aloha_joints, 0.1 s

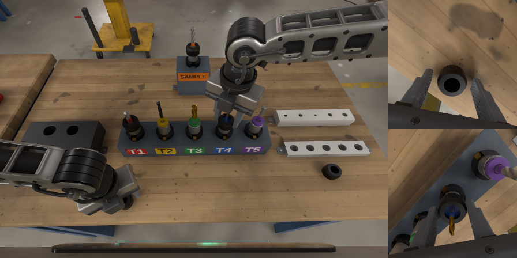R joints 90 30 -105 108 -95 76 -69, 393 -85 127, 0 0 -100, -53 -85 0, 41. L joints 61 54 -110 137 -135 75 -59, 218 177 20, 0 0 -100, 49 -87 0, 59. Torso joints 479. Base. Head 0 57. Camera 110 0 519, 54 0 -84, 0 -100 0
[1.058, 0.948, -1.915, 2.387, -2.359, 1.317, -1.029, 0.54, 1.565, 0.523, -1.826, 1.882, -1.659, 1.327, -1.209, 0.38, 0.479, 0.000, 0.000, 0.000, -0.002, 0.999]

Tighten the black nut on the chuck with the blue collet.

[1.061, 0.951, -1.914, 2.391, -2.355, 1.319, -1.030, 0.54, 1.572, 0.518, -1.828, 1.880, -1.653, 1.328, -0.754, 0.01, 0.478, 0.000, 0.000, 0.000, -0.001, 0.997]
